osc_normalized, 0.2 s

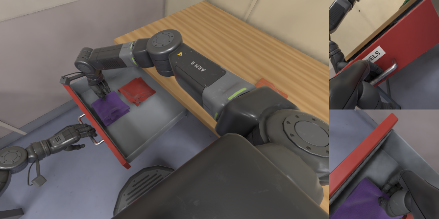R 578 -45 692, -46 -9 -88, 87 16 -47, 0, tips 17 43 122, 20 58 126, 4 57 124, -12 52 122, -27 54 109. L 425 93 672, 6 -42 -91, -13 90 -42, 56, tips 15 -11 124, 21 -82 126, 4 -82 125, -13 -83 122, -28 -85 110. Base. Head -34 54. Camera 112 -40 1281, 38 -33 -87, -56 -83 7

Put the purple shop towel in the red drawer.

[0.007, 0.002, -0.006, 0.000, 0.000, 0.000, 1.00, 0.000, 0.000, 0.000, 0.000, 0.000, 0.000, 0.000, 0.000, 0.000, 0.000, 0.000, 0.000, 0.000, 0.000, 0.000, 0.000, 0.000, 0.000, 0.000, 0.000, 0.000, -0.17, 0.000, 0.000, 0.000, 0.000, 0.000, 0.000, 0.000, 0.000, 0.000, 0.000, 0.000, 0.000, 0.000, 0.000, 0.000, 0.000, 0.000, 0.000, 0.000, 0.000]
